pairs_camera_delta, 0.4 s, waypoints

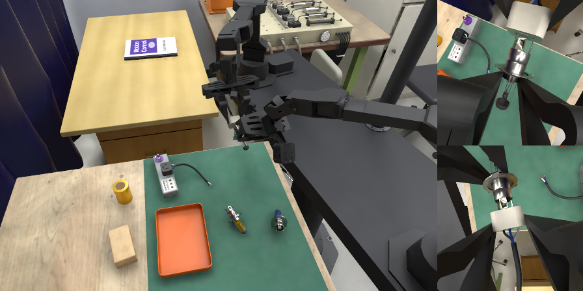R 41 -79 842, 9 85 51, -94 25 -24, 34. L 67 -17 815, -49 39 78, 82 -10 56, 18. Camera 716, 0 -70 -71

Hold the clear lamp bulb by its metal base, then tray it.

R: position x=+2 y=+4 z=-1 rotation rx=+0.2 ry=+0.2 rz=+0.2 grip=-10 | L: position x=+0 y=+0 z=+0 rotation rx=-0.1 ry=-0.1 rz=-0.1 grip=-10
